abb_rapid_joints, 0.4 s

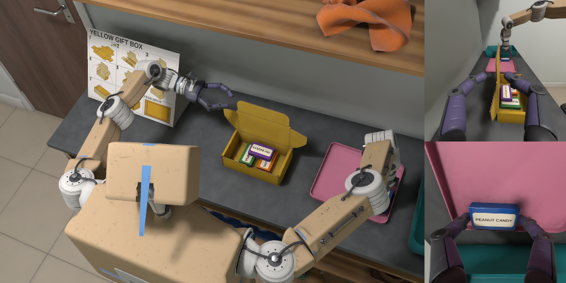R joints 99 35 -125 48 -71 17 108, 482 -495 25, -1 -14 -99, 100 -6 0, 83, tips 0 -52 146, 0 47 147. L joints 82 18 -61 31 -71 53 110, 549 71 231, 4 -99 -14, -100 -4 0, 31, tips 0 24 146, 0 -24 147. Torso joints 414. Base. Camera -284 -388 1397, 47 31 -83, 40 -91 -11
T_ROB_R: MoveAbsJ [99.0,35.4,-125.2,48.1,-71.4,16.9,108.4], vmax, fine, tool0;
T_ROB_R: g_MoveTo 82.9;
T_ROB_R: Set_thumb [0.0,-52.4,146.1];
T_ROB_R: Set_index [0.0,47.1,146.5];
T_ROB_L: MoveAbsJ [81.6,18.1,-61.2,31.2,-70.7,52.7,110.5], vmax, fine, tool0;
T_ROB_L: g_MoveTo 31.4;
T_ROB_L: Set_thumb [0.0,24.1,145.8];
T_ROB_L: Set_index [0.0,-23.9,146.7];
Set_torso [414.3];
Set_base [0.0,0.0,0.0];

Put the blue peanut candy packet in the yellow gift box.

T_ROB_R: MoveAbsJ [99.4,35.7,-124.9,48.8,-71.7,16.6,108.5], vmax, fine, tool0;
T_ROB_R: g_MoveTo 64.4;
T_ROB_R: Set_thumb [0.0,-37.4,145.4];
T_ROB_R: Set_index [0.0,26.0,144.7];
T_ROB_L: Set_thumb [0.0,24.9,145.8];
T_ROB_L: Set_index [0.0,-24.7,146.8];
